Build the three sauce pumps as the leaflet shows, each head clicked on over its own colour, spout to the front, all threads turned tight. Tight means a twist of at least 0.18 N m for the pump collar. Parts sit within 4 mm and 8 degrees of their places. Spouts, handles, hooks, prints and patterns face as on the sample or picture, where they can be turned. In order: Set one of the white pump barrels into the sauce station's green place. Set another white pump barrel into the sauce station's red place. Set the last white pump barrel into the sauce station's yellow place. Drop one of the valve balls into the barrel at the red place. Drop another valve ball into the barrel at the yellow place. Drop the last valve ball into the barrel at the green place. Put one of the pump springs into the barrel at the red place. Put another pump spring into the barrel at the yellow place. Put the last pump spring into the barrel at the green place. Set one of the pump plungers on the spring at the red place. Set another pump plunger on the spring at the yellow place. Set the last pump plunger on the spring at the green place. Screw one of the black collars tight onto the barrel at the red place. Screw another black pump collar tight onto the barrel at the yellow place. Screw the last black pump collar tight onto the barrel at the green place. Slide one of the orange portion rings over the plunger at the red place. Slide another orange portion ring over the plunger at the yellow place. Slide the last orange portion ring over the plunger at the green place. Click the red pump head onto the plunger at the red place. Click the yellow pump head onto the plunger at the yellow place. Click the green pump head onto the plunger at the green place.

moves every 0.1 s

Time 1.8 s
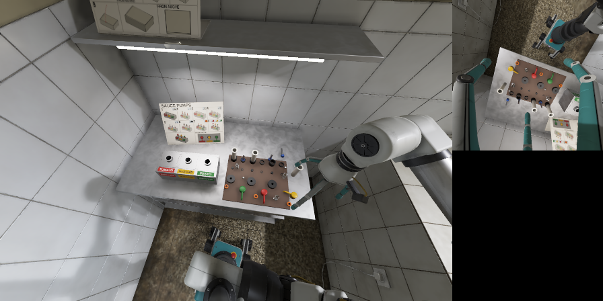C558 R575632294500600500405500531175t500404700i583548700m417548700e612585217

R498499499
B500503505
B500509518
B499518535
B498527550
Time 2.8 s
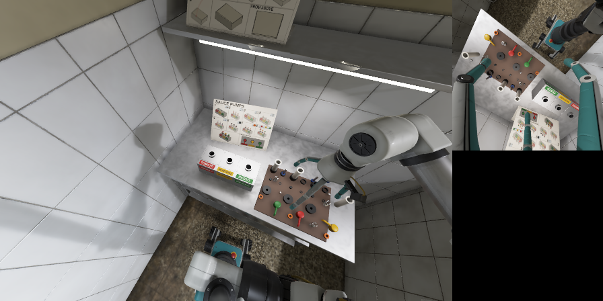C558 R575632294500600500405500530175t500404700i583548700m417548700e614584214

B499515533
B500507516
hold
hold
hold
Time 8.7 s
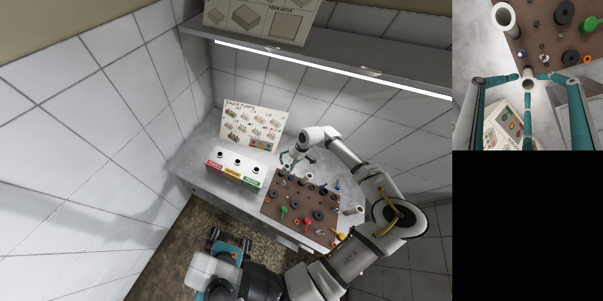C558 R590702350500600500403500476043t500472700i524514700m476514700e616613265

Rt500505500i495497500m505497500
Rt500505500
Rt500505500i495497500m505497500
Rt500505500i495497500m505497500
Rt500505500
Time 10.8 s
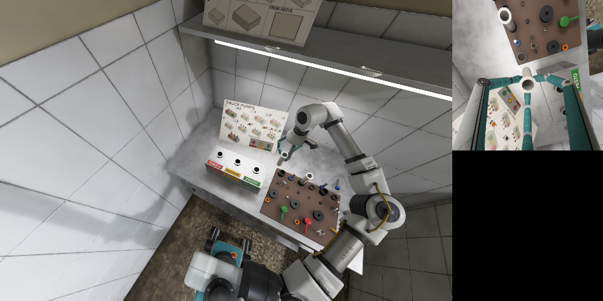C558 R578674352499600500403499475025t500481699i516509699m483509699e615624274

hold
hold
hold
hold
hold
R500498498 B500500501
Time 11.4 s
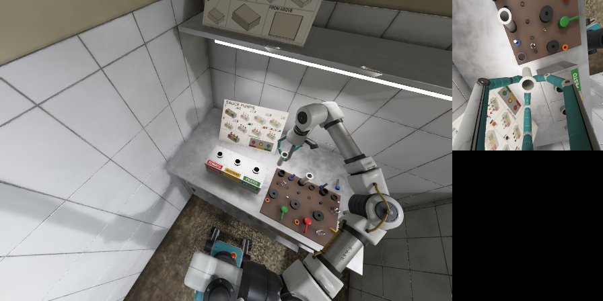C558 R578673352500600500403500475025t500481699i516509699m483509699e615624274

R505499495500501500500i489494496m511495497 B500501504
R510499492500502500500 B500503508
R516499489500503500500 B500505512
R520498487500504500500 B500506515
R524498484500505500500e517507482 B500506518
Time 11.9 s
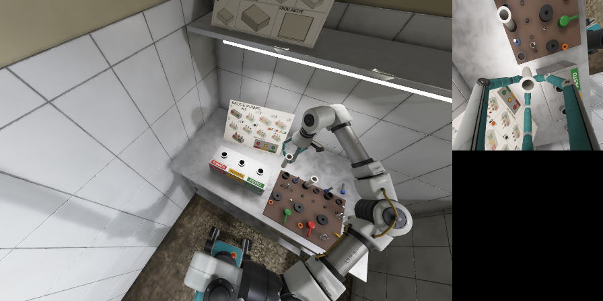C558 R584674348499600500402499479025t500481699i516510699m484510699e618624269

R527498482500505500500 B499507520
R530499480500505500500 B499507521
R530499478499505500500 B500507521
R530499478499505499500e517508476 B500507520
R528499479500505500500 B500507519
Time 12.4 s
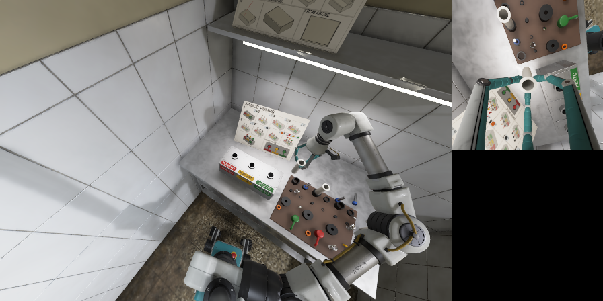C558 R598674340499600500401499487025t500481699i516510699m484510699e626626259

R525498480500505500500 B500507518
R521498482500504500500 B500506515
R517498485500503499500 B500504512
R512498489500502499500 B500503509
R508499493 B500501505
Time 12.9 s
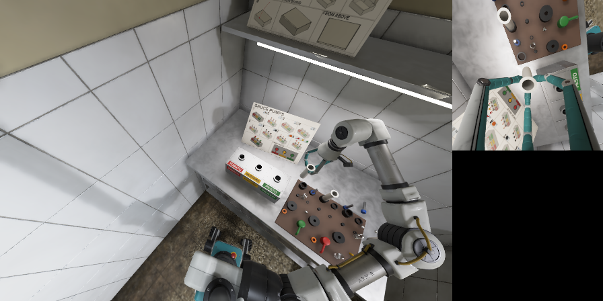C558 R607674333500600500400500492025t500481699i516510699m484510699e631628252

hold
hold
hold
R498498499
Rt500506499i488495496
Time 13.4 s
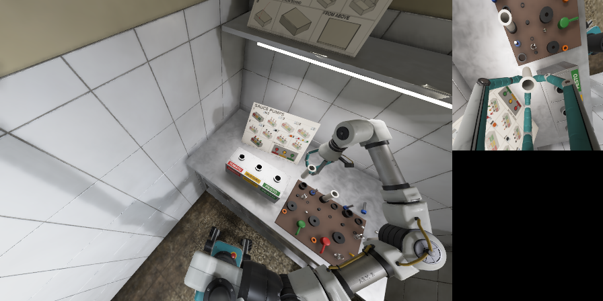C558 R608674333500600500400500492025t500481699i516510699m484510699e631628251

hold
hold
R493493499e498494500
R487487499e495486500
R472481498500500501500e490474500
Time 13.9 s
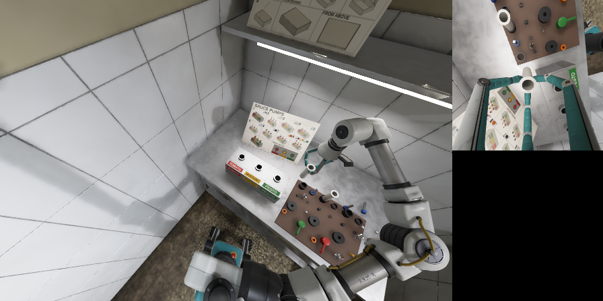C558 R605671333500600500400500493025t500481699i516510699m483510699e630626251

R458479498e486468501
R447480497e483465501
R441483496500500501500e483472506
R441489496500500502500
R445494496
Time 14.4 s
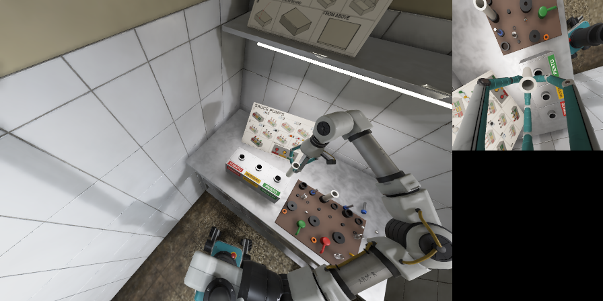C558 R582665332498600500400498492025t500481699i516510699m483510699e623612253

R458500496499500502500
R471504496i489493496m512495496
R485504497
hold
hold
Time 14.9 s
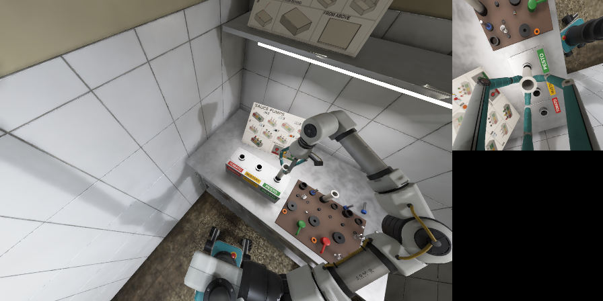C558 R573666330497600499400497493025t500481699i516510699m484510699e620610256

hold
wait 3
R498501498
R497504497
R497509497
R498512498e506510500
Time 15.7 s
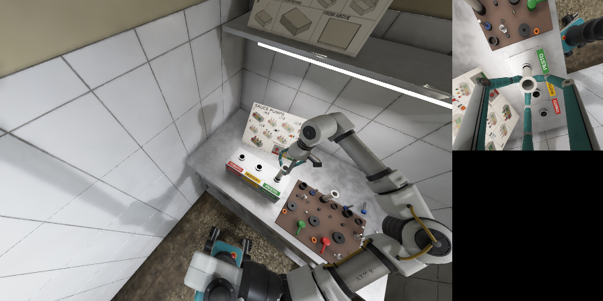C558 R572668330496600499400496492025t500481699i516510699m484510699e621610256

R499517499
R499523499
R498532499
R498540499e509518501
R498544500e510521502
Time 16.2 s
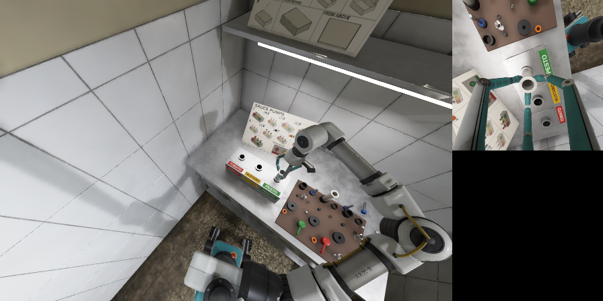C558 R572682330497600499400497492025t500481699i516510699m484510699e623615256

R499544500e509520502
R499535499e507517502
R498524498
R498513499
Rt500506498i488495496m510495497
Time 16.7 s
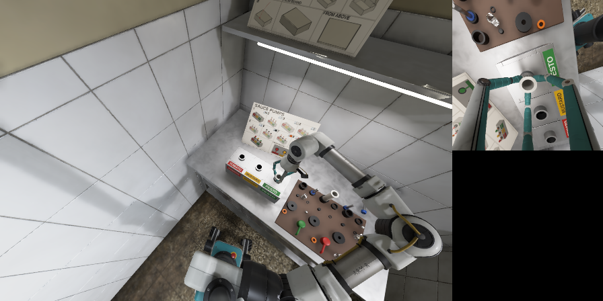C558 R572695330497600499400496493025t500481699i516509699m484510699e625621257

hold
hold
Rt500503499i494497498m506497498
R499500500t500500501i500499500m501500500e500496497
R499501500t500499500i501500500m499501500e499494497
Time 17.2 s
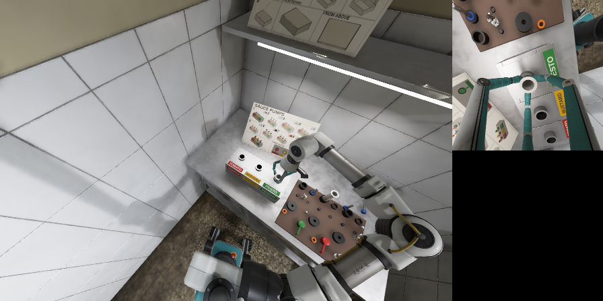C558 R572695330497600499400497493026t500481699i517511700m483511700e625621258

Rt500498500i501500500m499501500e499494497
Rt500497500i502501500m498501500
R499499499t500496501i503501500m498501500
R499493499501500499500t500489501i509505500m493504500
R499486499501500498500t500482501i511506500m490505500
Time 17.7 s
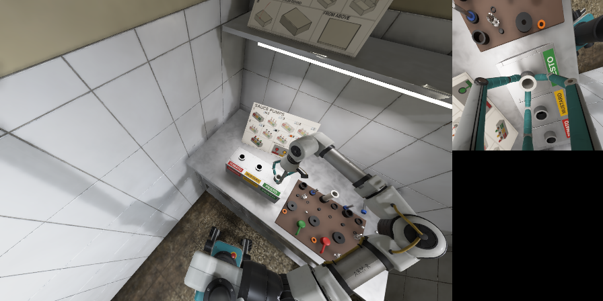C558 R572694330497600499400497492040t500473699i523513700m478514700e624618257

R498479499501500498500t500488500i508505500
R497478499501500497500t500496500
R498484499t500502500
hold
hold
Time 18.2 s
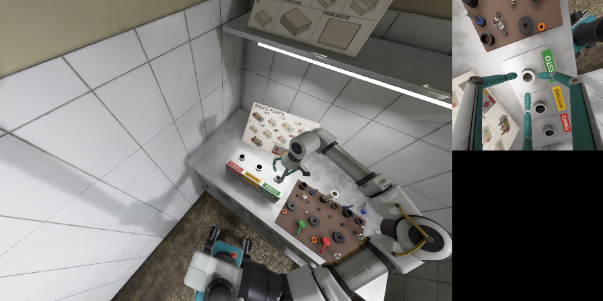C558 R572688330500600500400500492054t500466699i529517700m471517700e623614256

hold
hold
R498498499
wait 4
R501498500
R504497500500501499500
R508495499501501498500
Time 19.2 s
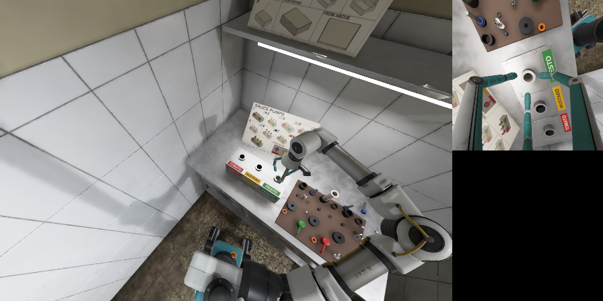C558 R573687330500600500400500493054t500466699i529517700m471517700e623614256

R513493499501502497500
R517491498501502496500
R522489498502503496500e502492487
R527487497502503495500e502490484
R532484496502503494500e502488480
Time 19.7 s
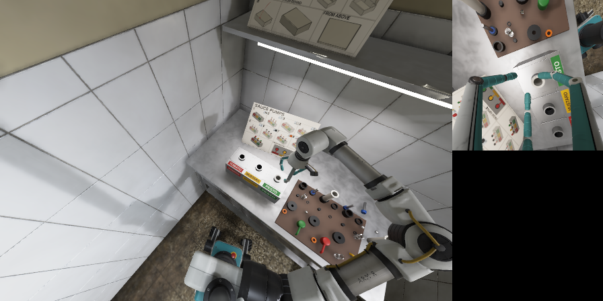C558 R582684330506600502400506496054t500466699i529517700m471517700e623611251

R535482494502504494500e503489479
R539480493503505493500e503489476
R542478490503505493500e503488473
R546477486503506493500e503489471
R549475484502506493500e502488469
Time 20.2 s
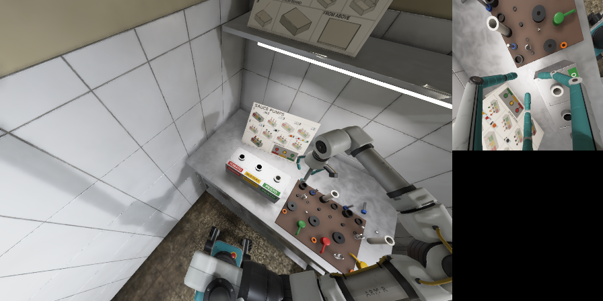C558 R601675327515599506401515504054t500466699i529517700m471517700e624605240

R551473480502507492500e502489467
R553472477503508492500e502491465
R554471473503508493500e503494463
R556472468502508494500e502495461
R556472464502509494500e502497460
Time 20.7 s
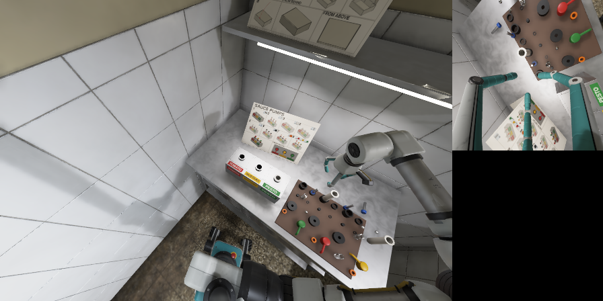C558 R626663317526596507404524516054t500466699i529517700m471517700e625601224

R556474460502509494500e502499459
R554476456502509495500e502502458
R553479453502509497500e502505458
R551483450502509498500e502509459
R549487448501509498500e502512459
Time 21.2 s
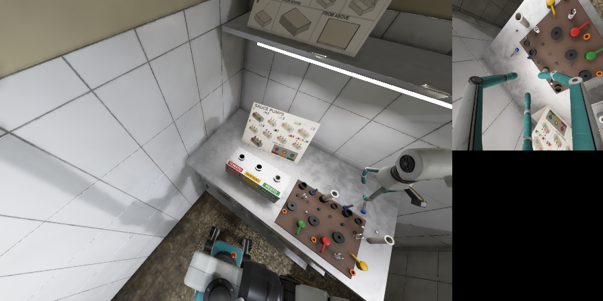C558 R652653298532595507409528530054t500466699i529517700m471517700e626602205

R546491446501509499500e502515461
R543495446501508500500e503518462
R540501446501507501500e503521464
R536506447500506503500e504524467
R533511449500506503500e504526470
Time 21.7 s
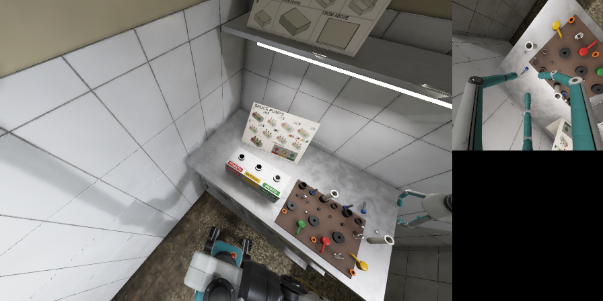C558 R672653274531595506413526541054t500466699i529517700m471517700e627610188

R529515453500505504500e505528473
R525520456500504505500e505530476
R521523461500502506500e506532480
R518526465500501506500e506532484
R515527471500500506500e507533488
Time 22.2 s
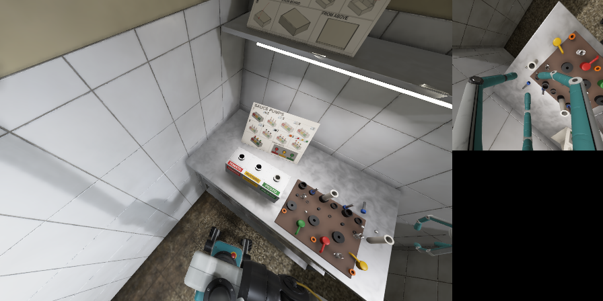C558 R682661257524597505413519545054t500466699i529517700m471517700e628623177

R513528475500499506500e507532491
R510530481499498506500e508531496
R508530486499497506500e508531499
R505529490499496506500e509529503
R504527494499496505500e509529505
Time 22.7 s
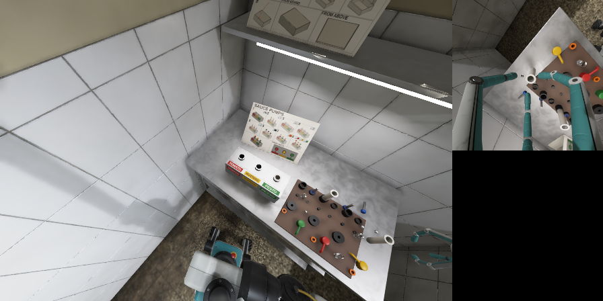C558 R688676247513599506410509542054t500466699i529517700m471517700e631636174

R502525498499495505500e509526508
R501523501499495505500e508524509
R500521504499494504500e509521512
R500518506499494504500e508519513
R499515508499493503500e508516514
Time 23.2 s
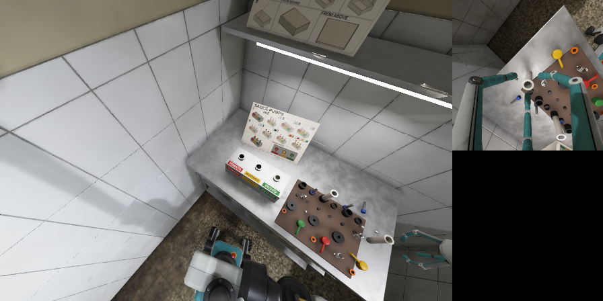C558 R688687248505600505406503535054t500466699i529517700m471517700e634647177

R498513509498493503500e507514514
R498511509498494502500e507513514
R498509509499494502500e506511513
R498506509499494501500e506508513
R498504510499494501500e505505513
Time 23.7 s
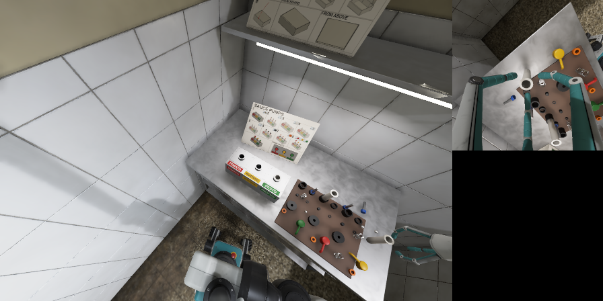C558 R688693252501600503403500525054t500466699i529517700m471517700e637652182

R498502509498495501500e505504513
R499502508498495500500e505502513
R499501508499495500500e504502510
R498500507499496500500e503501509
R498498506499497500500e503501509
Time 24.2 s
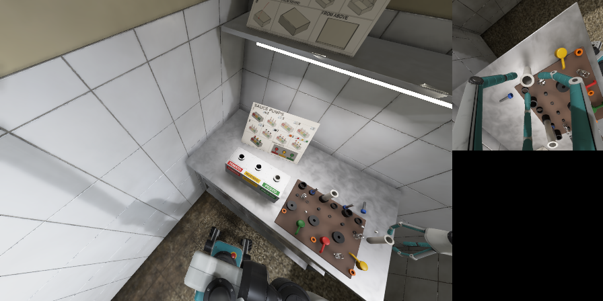C558 R688694256500600501402500517054t500466699i529517700m471517700e638653187

R498498505499497500500e503501509
R499498504
R499498502500498500500
R499498501
R498498501
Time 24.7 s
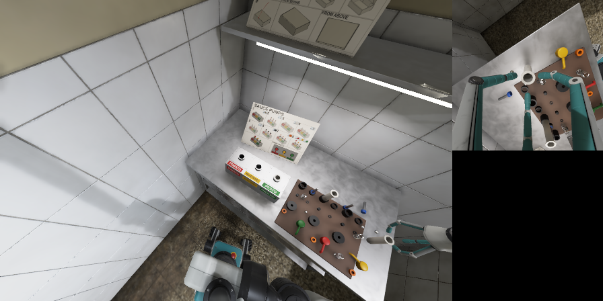C558 R688694257500600500401500514054t500466699i529517700m471517700e639653189

hold
hold
hold
R499497499500492499500
R499495499499484499500
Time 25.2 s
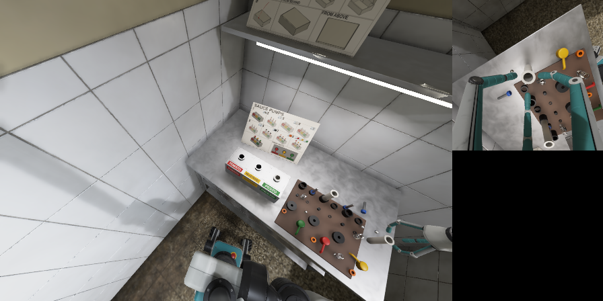C558 R688694257500600500400500509054t500466699i529517700m471517700e639653189

R499495499499479499500
R499496500500478500500
R499498500500479500500
R499500499500482500500
R499500499500487500500
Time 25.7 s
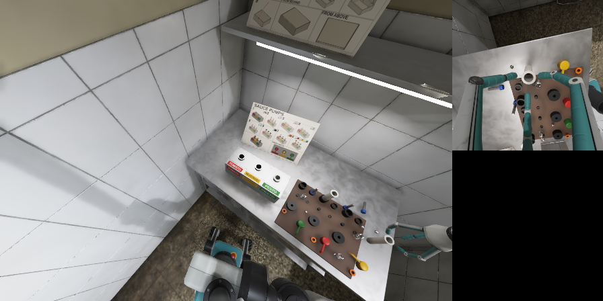C558 R688693257500600500403500478054t500466699i529517700m471517700e639653190

R499500499500491500500
hold
hold
hold
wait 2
R498505499
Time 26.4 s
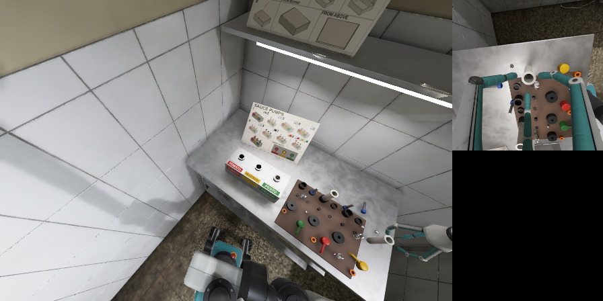C558 R688694257500600500404500472054t500466699i529517700m471517700e639653190

R498511499
R498519499
R498523499
R498521499
R498516499
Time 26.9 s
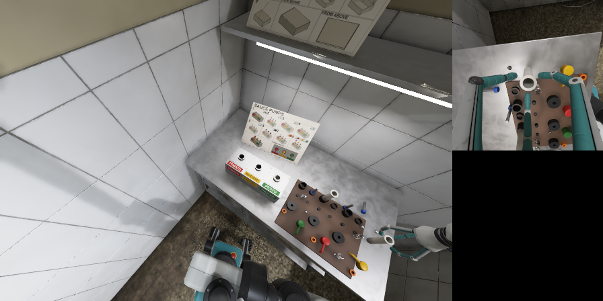C558 R688703257500600499404500472054t500466699i529517700m471517700e638653187

R499508500
hold
hold
R498499499
hold
Rt500503500i498498500m503498500
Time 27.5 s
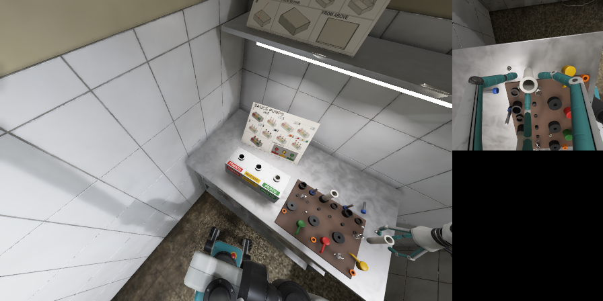C558 R688704257500600500404500472054t500466699i529517700m471517700e638653186

Rt500505500i496497500m505497500
Rt500505500i496497500
Rt500505500i495498500m505497500
Rt500505500i495498500m505497500
Rt500505500i496498500
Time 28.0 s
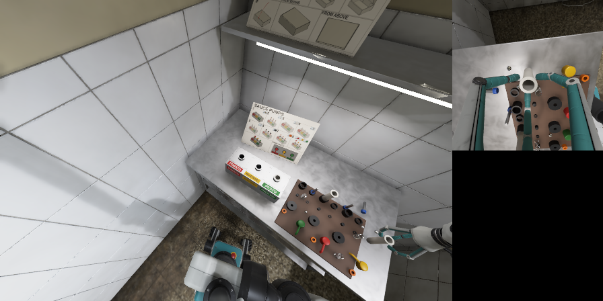C558 R688704257500600500404500472039t500474699i523513699m478513700e638653186

Rt500505500i496497500m505497500
Rt500505500i496497500m504497500
Rt500505500i496497500m504497500
Rt500505500i496498500m505497500
Rt500502499i497499499m503498499
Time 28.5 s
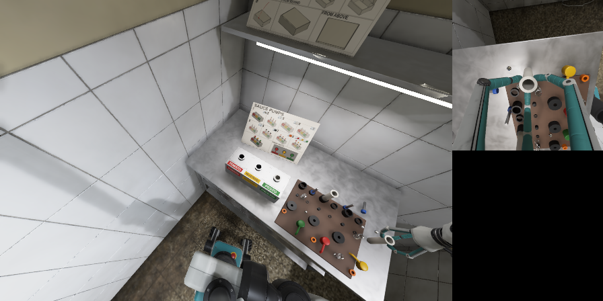C558 R688704257500600500404500472027t500481700i519510700m483510700e638653186

Rt500505498i492495497m509495497
Rt500507497i488493495m512494495
Ri489494496
hold
Rm510495497
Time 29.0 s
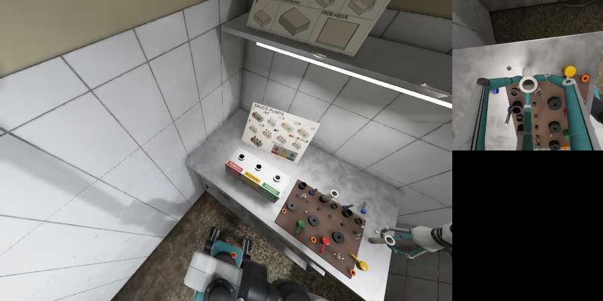C558 R688704257500600500404500472025t500482698i518510699m484509699e638653186

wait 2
R498496500
R498491499e500494501
R498484499e500486500
R498477499e499478500
R498472499501499499500e500472500
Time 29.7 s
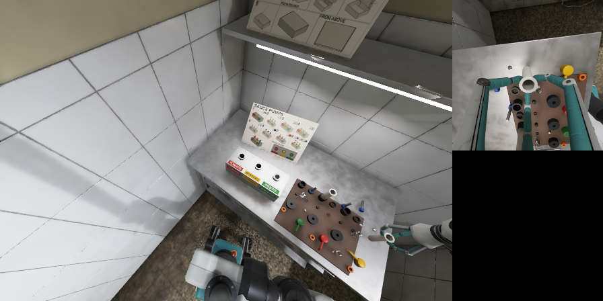C558 R689704261500600500404500472025t500482698i518510699m484509699e639654189

R498467500e500470502
R498463500e501470504
R498466500500500500500e501472504
R499469500i489496497m511494496e501473504
R499472499e501474503
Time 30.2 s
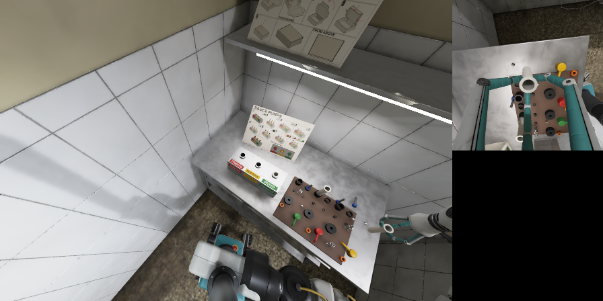C558 R692703270501600501404501472025t500482698i517510699m484509699e642653198

R499471499e501475504
R498472499e501476503
R498473500e501477503
R498475500e501477503
R498476500e501478503
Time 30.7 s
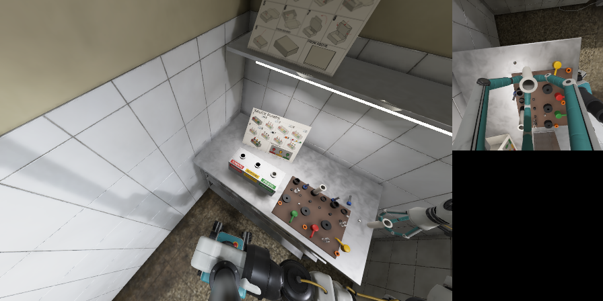C558 R694702275501600500404501472025t500482698i517510699m484509699e643653204

R498476499e501479503
R498477499e501480504
R498478500e501481504
R498481500500500500500e501481503
R498486500e500481502
